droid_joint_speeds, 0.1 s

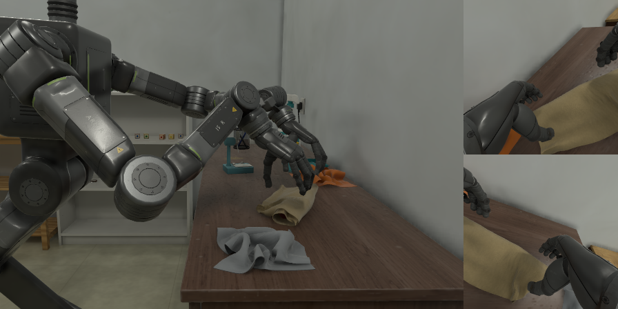R joints 45 17 -40 103 12 -99 64, 539 -103 881, 5 14 -99, 93 -36 0, 68, tips 15 5 124, 21 88 125, 4 88 125, -13 89 122, -27 90 109. L joints 71 26 -68 76 61 -59 29, 614 67 880, -7 -16 -98, -93 37 0, 70, tips 15 -4 124, 21 -89 126, 4 -89 125, -13 -90 121, -28 -92 108. Torso joints 275. Base. Camera 371 -942 1108, 5 98 -18, 100 -4 1

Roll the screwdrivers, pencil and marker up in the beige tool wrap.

[-0.04, 0.01, 0.00, -0.09, -0.02, 0.13, -0.02, 0.29, 0.000, 0.000, 0.000, 0.000, 0.000, 0.000, 0.000, 0.000, 0.000, 0.000, 0.000, 0.000, 0.000, 0.000, 0.000, -0.05, -0.08, -0.02, -0.12, -0.05, 0.08, -0.03, 0.27, 0.000, 0.000, 0.000, 0.000, 0.000, 0.000, 0.000, 0.000, 0.000, 0.000, 0.000, 0.000, 0.000, 0.000, 0.000, 0.000, 0.000, 0.000, 0.00]
